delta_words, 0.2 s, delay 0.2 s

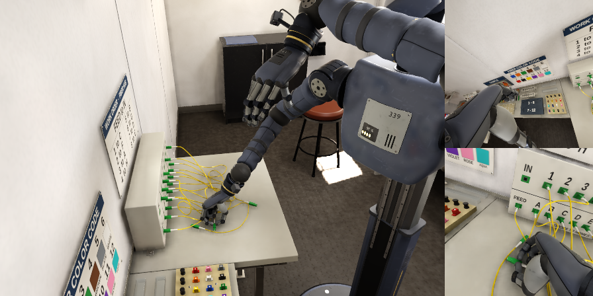R -72 883 875, 0 93 -36, -100 0 2, 0, tips 17 35 107, 19 55 109, 7 44 64, -10 41 57, -22 41 52. L 88 316 657, 0 100 0, 84 0 54, 96, tips 15 12 123, 21 -106 124, 4 -106 125, -13 -107 122, -28 -104 102. Base. Camera 1787, -2 53 85, 100 5 0

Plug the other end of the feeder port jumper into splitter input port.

R down 2 away 6 tipnear 5t501509496i501491495m500501498r499502499l500500500 L right 0 B500500500
